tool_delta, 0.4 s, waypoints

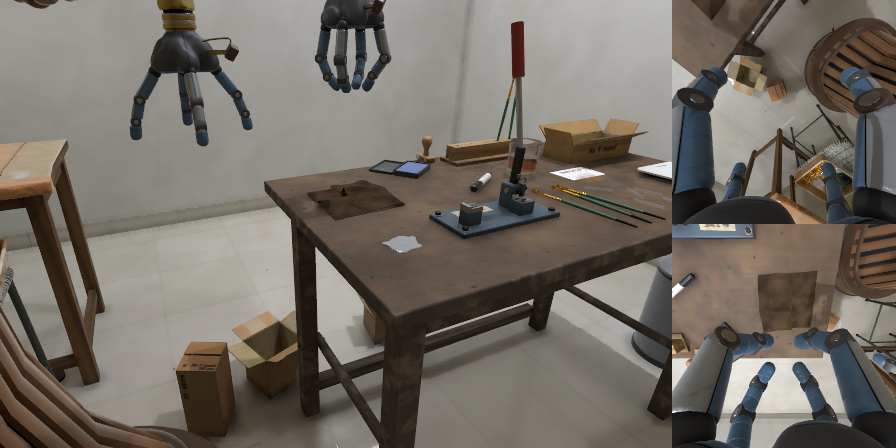R 33 92 957, 0 100 0, -94 0 35, 47, tips 0 -34 178, 33 0 178, 0 32 178, -33 0 178. L -293 169 873, 0 100 0, 42 0 -91, 195, tips 0 110 179, 110 0 179, 0 -110 179, -110 0 179. Camera 1108, 0 41 91, 100 0 0

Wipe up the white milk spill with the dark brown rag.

R501501517500500500503t500499500i502500501m500502501r498500501 L500500517500500500500
